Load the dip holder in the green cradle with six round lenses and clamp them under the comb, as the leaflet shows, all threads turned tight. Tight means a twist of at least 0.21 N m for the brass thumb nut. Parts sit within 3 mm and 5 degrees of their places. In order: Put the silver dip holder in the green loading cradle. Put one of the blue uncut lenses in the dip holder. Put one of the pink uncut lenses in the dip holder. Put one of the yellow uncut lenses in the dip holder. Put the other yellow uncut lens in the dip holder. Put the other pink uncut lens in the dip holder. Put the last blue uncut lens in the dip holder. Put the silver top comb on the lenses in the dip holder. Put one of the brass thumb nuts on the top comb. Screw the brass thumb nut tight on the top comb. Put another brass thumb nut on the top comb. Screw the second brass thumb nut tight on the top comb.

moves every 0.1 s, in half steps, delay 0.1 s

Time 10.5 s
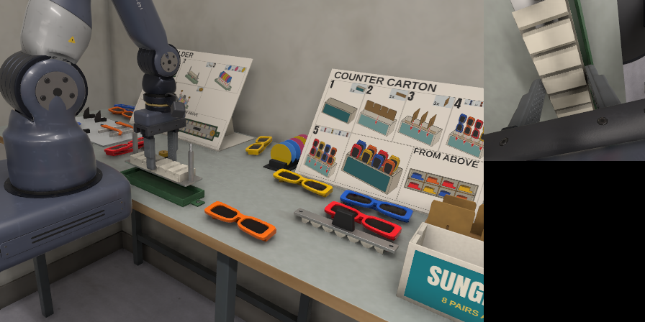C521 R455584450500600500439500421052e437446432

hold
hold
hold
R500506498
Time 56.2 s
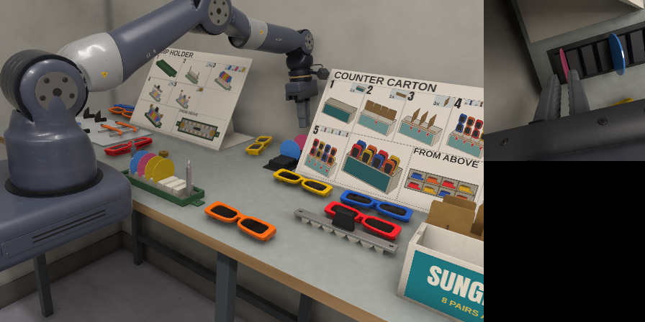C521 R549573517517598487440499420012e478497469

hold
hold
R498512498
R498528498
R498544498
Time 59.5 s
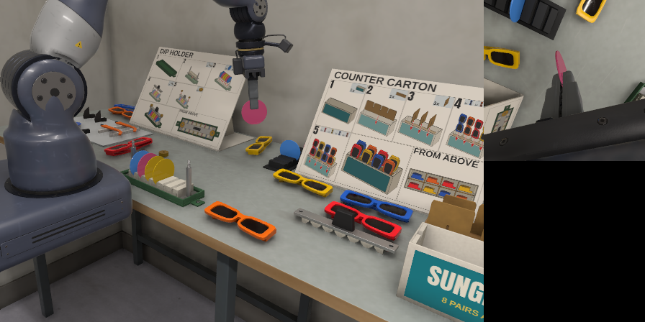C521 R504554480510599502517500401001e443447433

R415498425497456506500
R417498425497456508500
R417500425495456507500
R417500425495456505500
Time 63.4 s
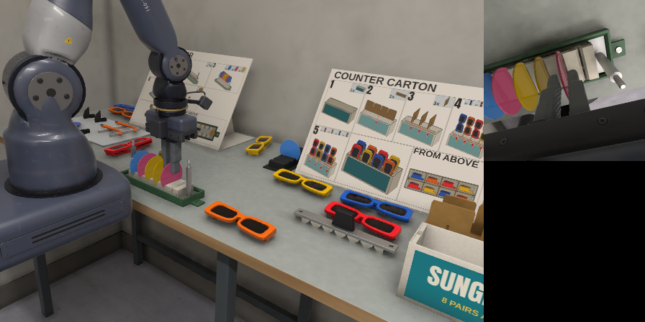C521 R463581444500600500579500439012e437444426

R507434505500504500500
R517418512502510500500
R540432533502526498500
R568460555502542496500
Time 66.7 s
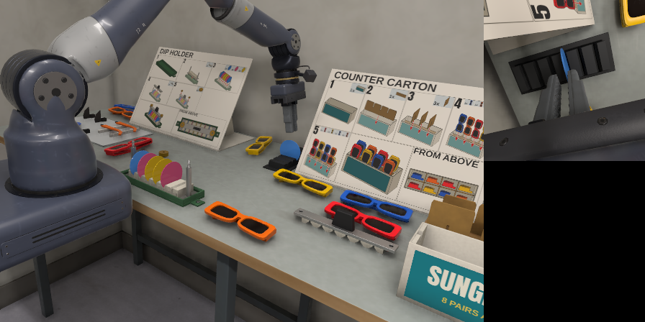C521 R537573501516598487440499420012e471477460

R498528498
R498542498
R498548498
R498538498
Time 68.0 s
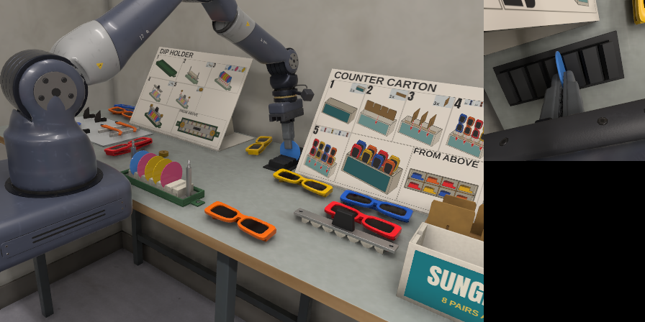C521 R537585501516598487440499420001e474482462

R500488500
R500472500
R500448498
R498422498
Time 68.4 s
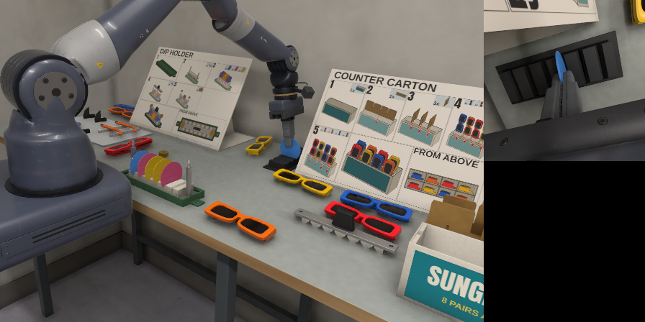C521 R537581501516598487440499420001e472479461

R495404493500496500500
R486400486500492500500
R467412472502480502500
R448434453503466504500
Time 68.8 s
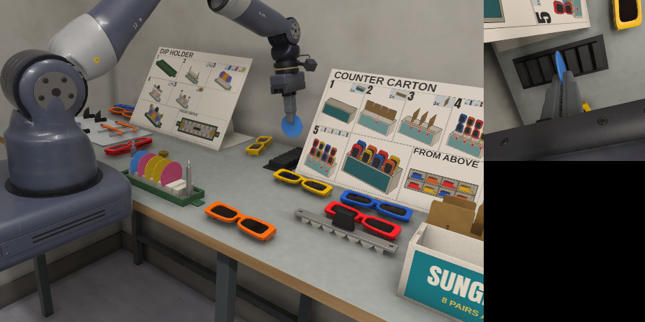C521 R535561499517598488444500417001e465468454

R433460439503456506500
R426482434501452506500
R424496430501450506500
R421500427501448508500
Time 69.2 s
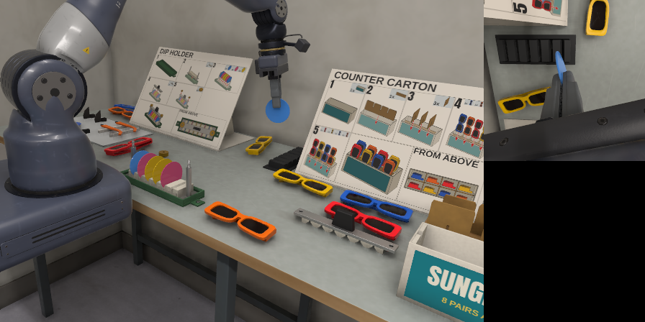C521 R520554487515599496475500403001e452453441

R422500430499448508500
R420500429499448508500
R422498430499450508500
R423498428499448508500
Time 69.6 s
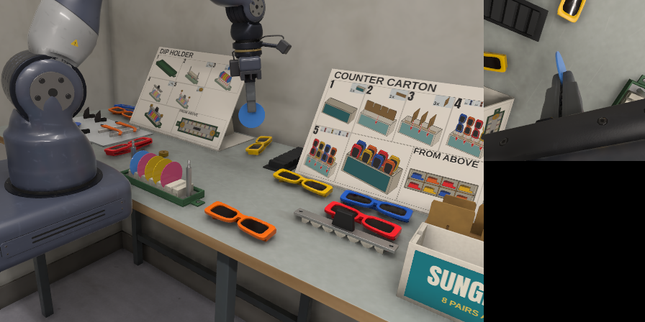C521 R503554471510599501513500401001e440446429

R423500428497448506500
R421500427497448506500
R423500428495450507500
R423502428495450507500
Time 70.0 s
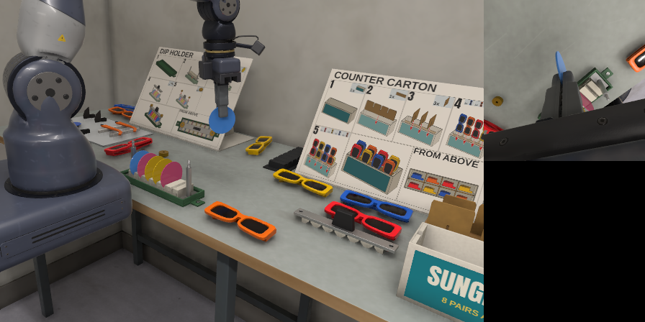C521 R486554456505600503550500413001e426442418

R426516432495452505500
R437540440493458505500
R454564454494468503500
R475584475498482502500
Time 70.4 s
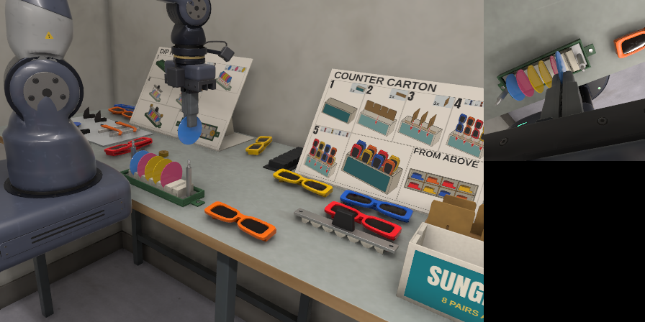C521 R470560442500600500576500435001e420441414

R491580491500492502500
R498560498
R500534498
hold
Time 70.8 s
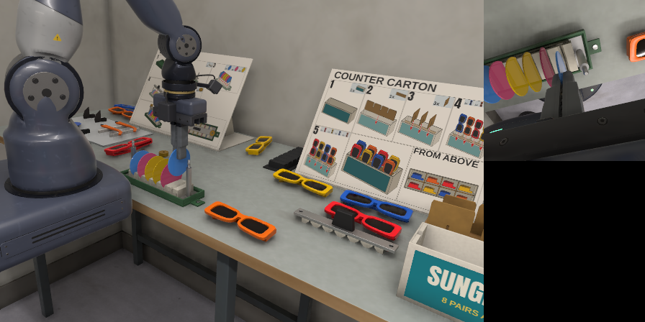C521 R468575440499600500580501439001e433443421

hold
R500500500
hold
hold
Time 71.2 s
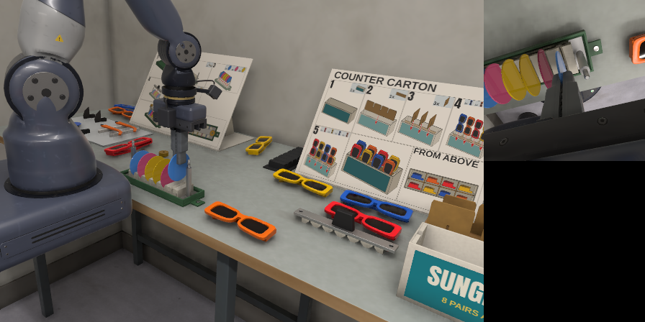C521 R468576440499600500579500439001e433443421

hold
hold
R502500500
hold
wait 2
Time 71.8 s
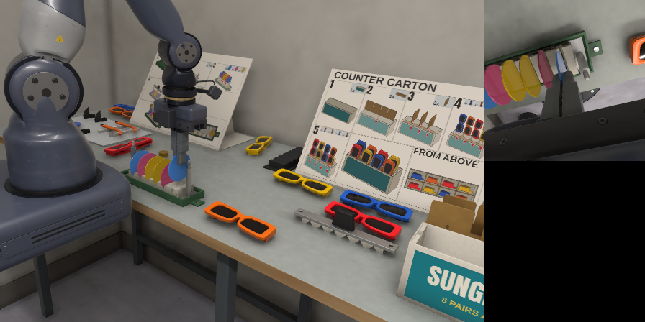C521 R468576440499600500579500439001e434443421

R500510500
R500520502
R500522502
R500522500
R502520498
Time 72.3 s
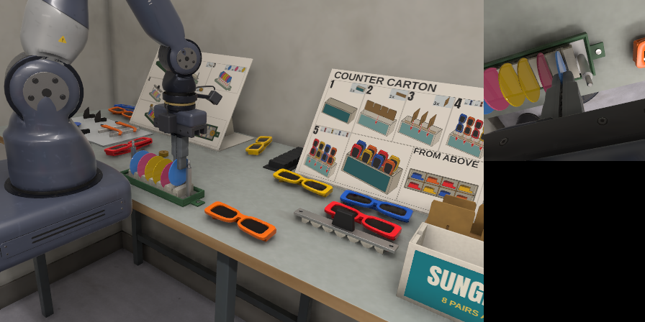C521 R468580441499600500579500439001e439445424

R500518498
R500510500
hold
hold
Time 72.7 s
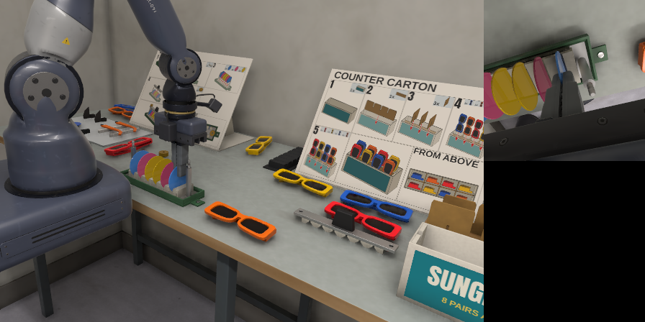C521 R468583440499600500579501439001e442446426

hold
R500500498500500500511
hold
hold
hold
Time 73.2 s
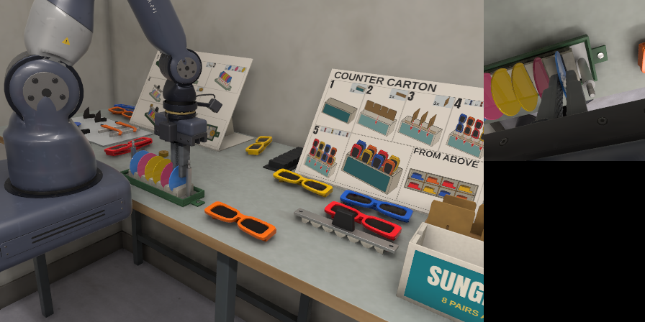C521 R468583440499600500579500439012e442446426

R500490500
R500472500
R504448499500498500500
R511424495500494500500
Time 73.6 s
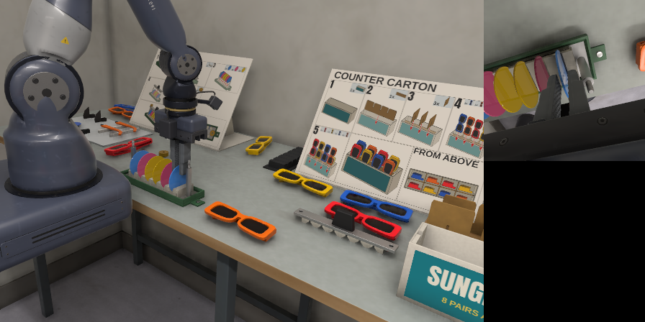C521 R468579440499600500580500439012e435443422

R532426486500482500503
R562444472500466500500
R587470463498454500500
R598490460498450498500
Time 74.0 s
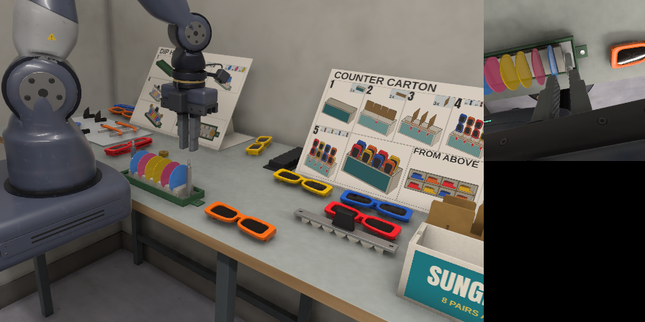C521 R478565436499600500589501455015e430442417

R598500460500448500504
R598502458500446500500
R598502458498448498500
R596500460498448498500
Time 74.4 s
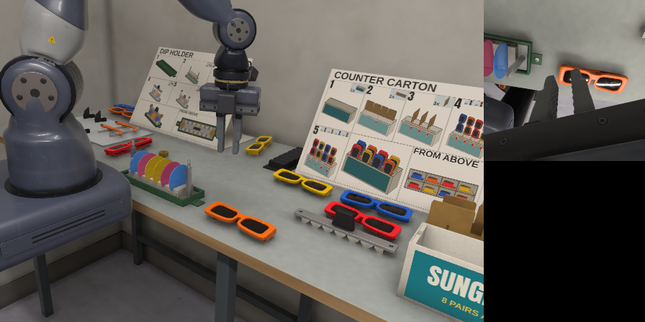C521 R499565427499600500600501493019e445445417

R596500460500448498505
R598500460500448498500
R598500460498448498500
R598500460498446498500
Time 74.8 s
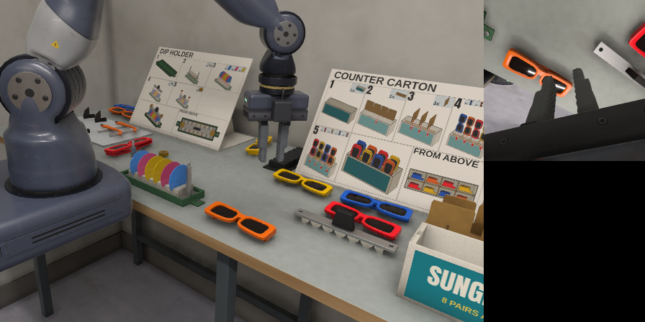C521 R520565419500600500595500531024e459451414

R596500460500448500504
R596502460500448500500
R587514463500452498500
R575536467498458498500
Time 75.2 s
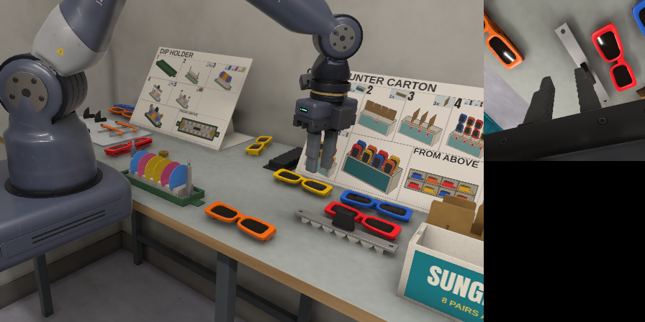C521 R542565410499600500576500565028e474461410

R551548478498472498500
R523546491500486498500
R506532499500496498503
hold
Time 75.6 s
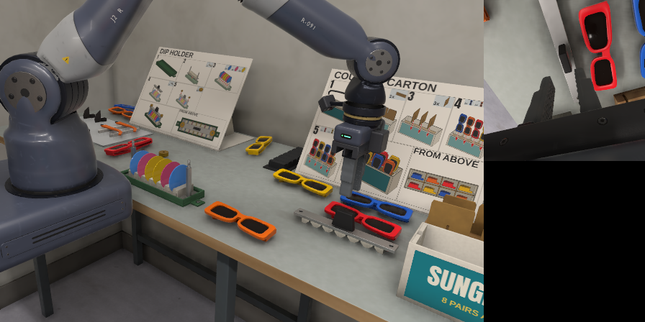C521 R551575406500600500563500578028e482469409

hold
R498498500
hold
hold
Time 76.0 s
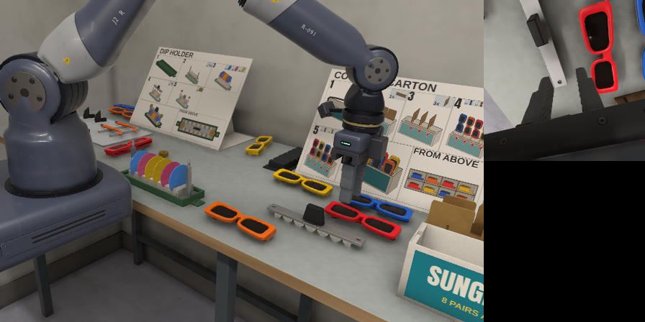C521 R551576406500600500563500577031e482469409

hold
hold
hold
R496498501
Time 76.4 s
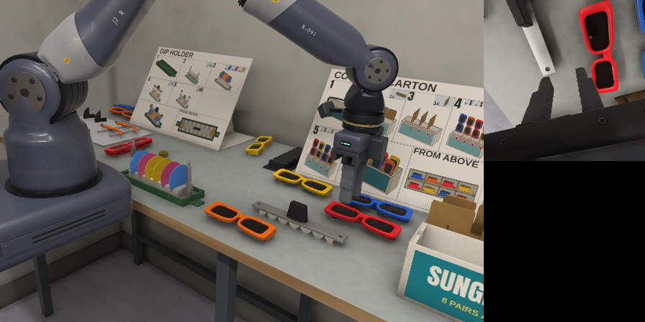C521 R551576406500600500563500577031e482469409

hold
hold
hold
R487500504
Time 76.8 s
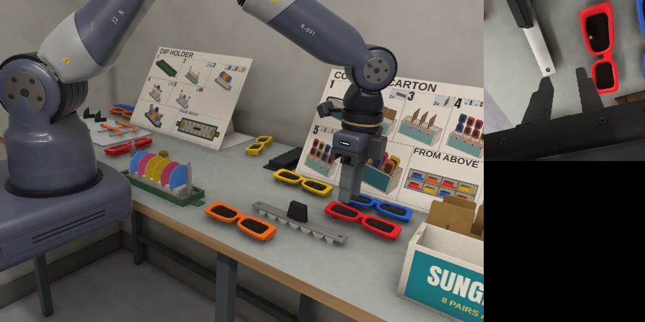C521 R551576406500600500563500577031e482468409

R473502509
R454502516
R437504520
R428504523
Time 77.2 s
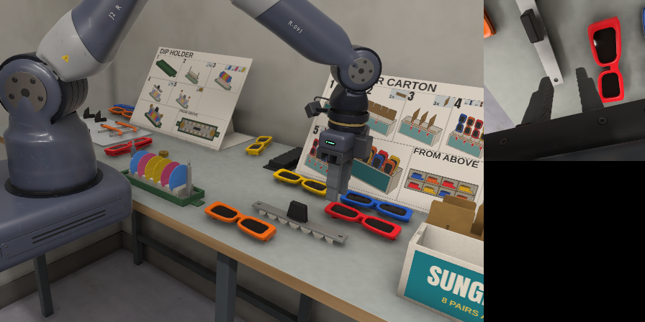C521 R542576409500600500563500577031e477464411

R430506523
R445504519
R464502512
R481502506
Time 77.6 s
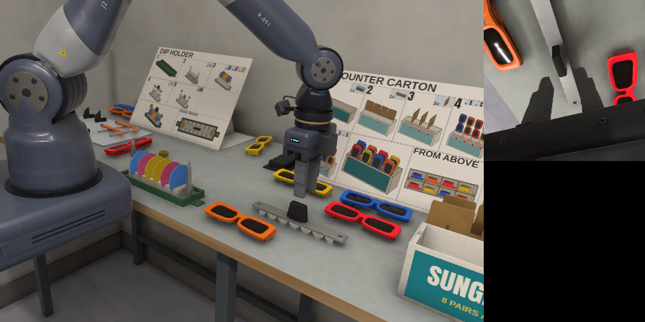C521 R530578413500600500563500577031e471459413

hold
hold
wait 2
R498516500500498502500
R498534500
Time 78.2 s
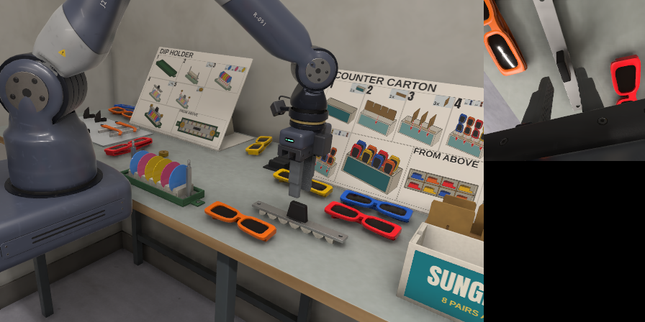C521 R529578414500600500563500577031e471459413

R498548500
R498554500
R498544498
R500526498
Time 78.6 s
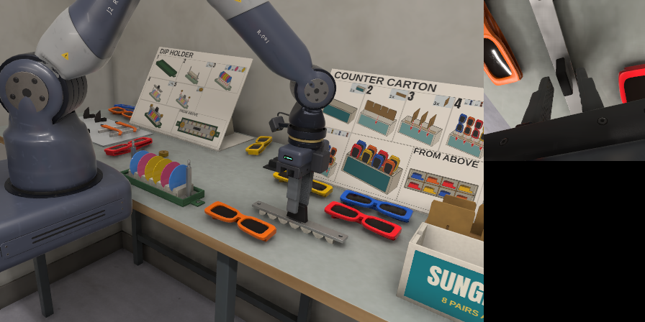C521 R529589414499600500563501578031e478464413

R500510500
hold
hold
R498500500502500500469
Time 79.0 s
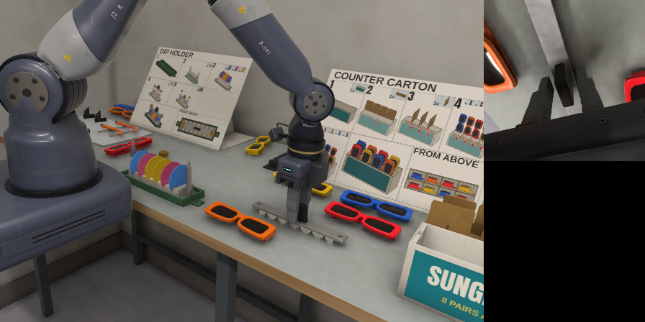C521 R529591413499600500563501578031e478465413

hold
R498498500500500500500
hold
hold
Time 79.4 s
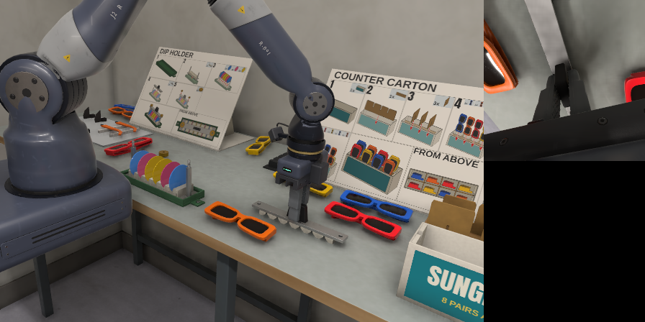C521 R529591413499600500563500578012e478465413

hold
R500496500
R500482500
R500460500
R498428500
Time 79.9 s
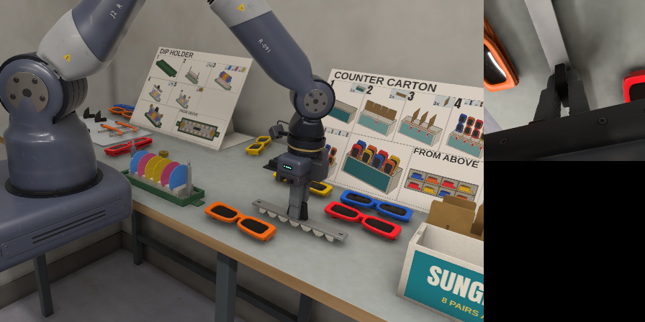C521 R529587413499600500563500578011e476463413

R496402499
R487392506
R472400515
R444418527500498500500
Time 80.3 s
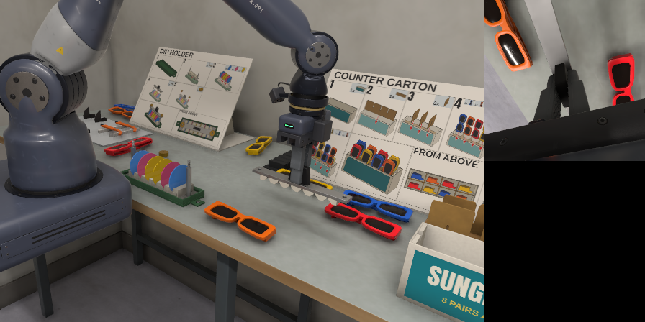C521 R526566415499600500563500578011e462453413

R421446536
R410472543
R403490548
R401498550
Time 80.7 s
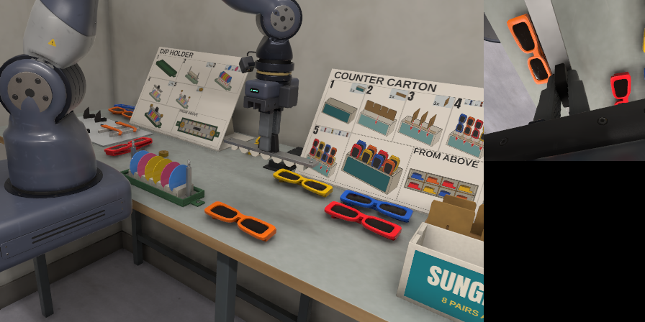C521 R508559424500600500562500578011e445445415

R401498548
R403498548500498502500
R403498548
R403498548
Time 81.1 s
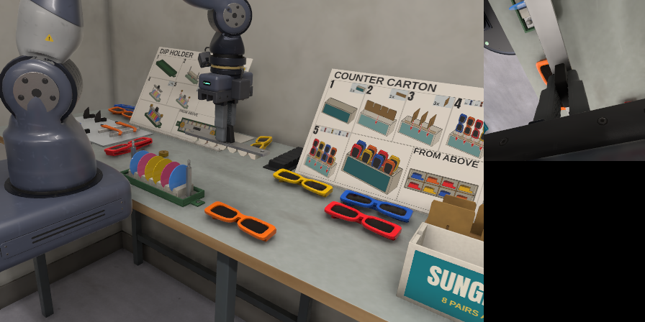C521 R487559435500600499561501579011e429442416

R403500548
R401500550
R401500550
R412512545
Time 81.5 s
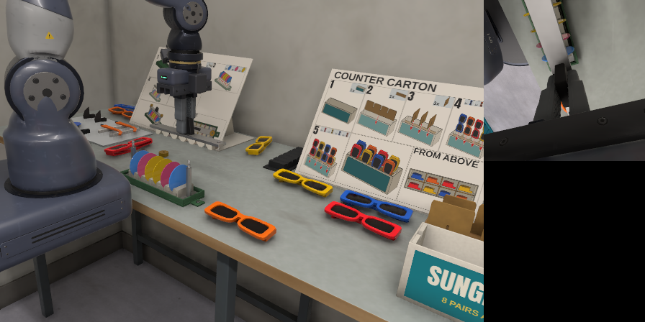C521 R466559445500600499561501579011e417441412

R424528539
R455536524
R483538510
R498524502
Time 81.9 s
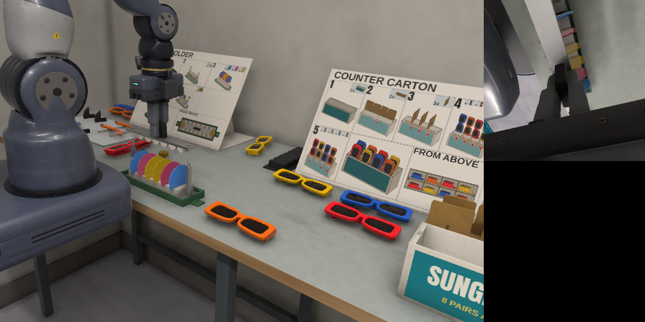C521 R455566450499600499561501579011e419441414

R500508500500498500500
hold
R500498500500500500500
R502500500
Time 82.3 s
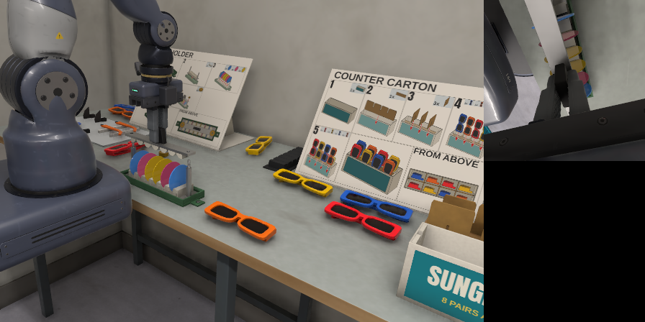C521 R455567450499600499561501579011e420441415

R502508498
R502518498
R502520498
R502520500
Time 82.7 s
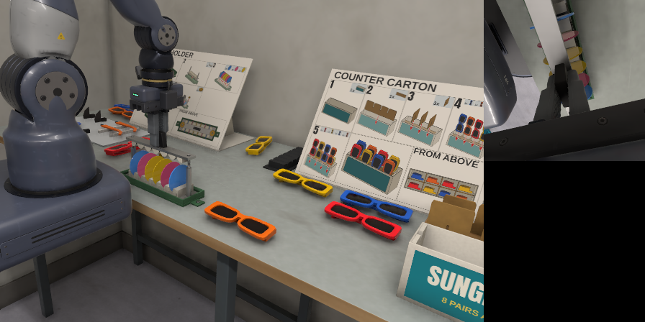C521 R455571450499600499561501579011e423441418

R500520500
R500520500
R500512498
hold
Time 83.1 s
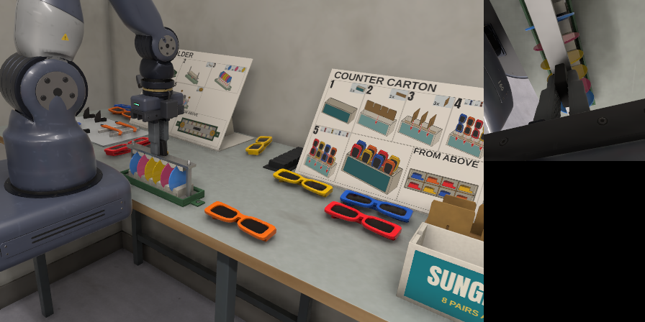C521 R455575450499600499561501579012e427442422

hold
hold
R500502500500500500514
hold
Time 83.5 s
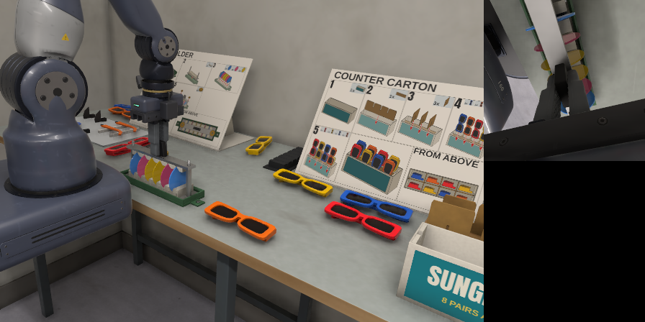C521 R455575450499600500561501579016e427442422

hold
hold
R500496498
R500480500
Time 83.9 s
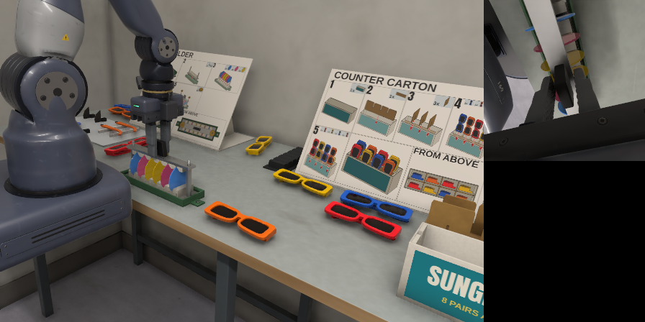C521 R455575450499600499561501579026e427442422

R499462504500496500500
R497444520500484500500
R495436540500466500505
R489456569500442500500
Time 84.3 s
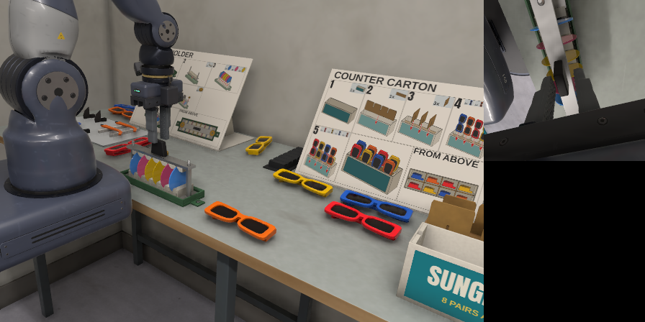C521 R455564455500600499550501586026e419441415

R484484595500424500508
R484500607500416500500
R484502607502414500503
R482504609502412500500
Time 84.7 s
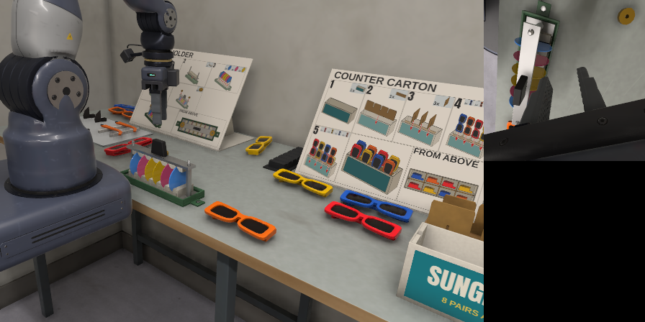C521 R452562476500600499492501600037e424442426

R483508605502416500500
R485526599502420500500
R487550585502430500503
R492576563502448500500
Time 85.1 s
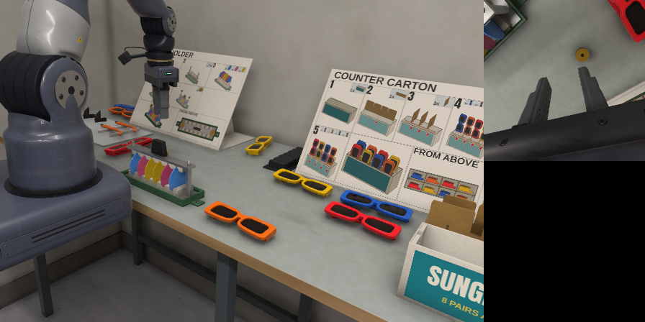C521 R448568498501600499437501578040e428447444

R496586534502472500500
R500572512502488500500
R502550502
R500526498
